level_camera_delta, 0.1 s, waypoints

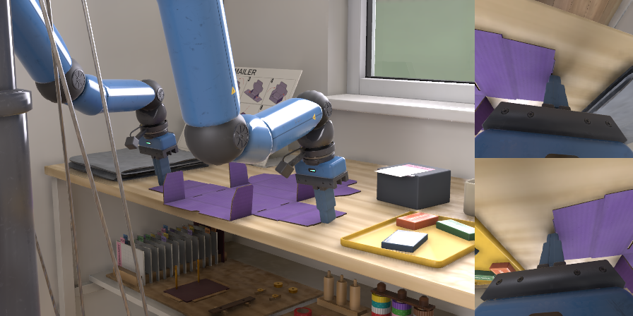R 177 381 1406, 17 98 13, -71 3 70, 0. L -189 381 1769, 13 98 16, -71 -2 70, 0. Base. Camera 1166, 0 18 98, 100 1 0

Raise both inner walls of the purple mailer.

R496481505512500513500 L505480496487501488500 B500500500
